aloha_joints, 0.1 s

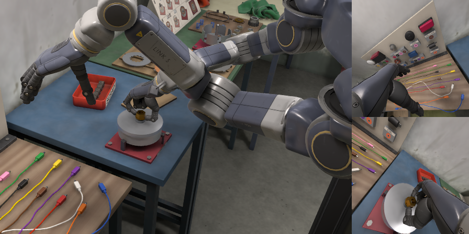R joints 61 55 -98 112 19 -88 76, 464 -232 88, -1 0 -100, 90 -44 0, 17, tips 16 25 107, 17 70 108, 6 45 63, -10 42 56, -22 41 51. L joints -43 75 40 81 -48 -98 -13, 591 66 337, 0 0 -100, -100 0 0, 96, tips 15 12 123, 21 -106 124, 4 -106 125, -13 -107 122, -28 -104 102. Torso joints 622. Base. Camera 351 742 803, 1 -81 -58, -99 -8 9
[-0.759, 1.313, 0.693, 1.406, -0.846, -1.709, -0.219, 1.00, 0.015, 0.012, 0.123, 0.021, -0.106, 0.124, 0.004, -0.106, 0.125, -0.013, -0.107, 0.122, -0.028, -0.104, 0.102, 1.070, 0.959, -1.711, 1.961, 0.325, -1.535, 1.326, 0.18, 0.016, 0.025, 0.107, 0.017, 0.070, 0.108, 0.006, 0.045, 0.063, -0.010, 0.042, 0.056, -0.022, 0.041, 0.051, 0.622, 0.000, 0.000, 0.000]

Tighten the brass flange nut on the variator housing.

[-0.759, 1.313, 0.693, 1.407, -0.845, -1.709, -0.220, 1.00, 0.015, 0.012, 0.123, 0.021, -0.106, 0.124, 0.004, -0.106, 0.125, -0.013, -0.107, 0.122, -0.028, -0.104, 0.102, 1.069, 0.959, -1.711, 1.961, 0.324, -1.535, 1.327, 0.19, 0.017, 0.024, 0.107, 0.017, 0.070, 0.108, 0.006, 0.044, 0.068, -0.010, 0.041, 0.058, -0.022, 0.041, 0.052, 0.622, 0.000, 0.000, 0.000]
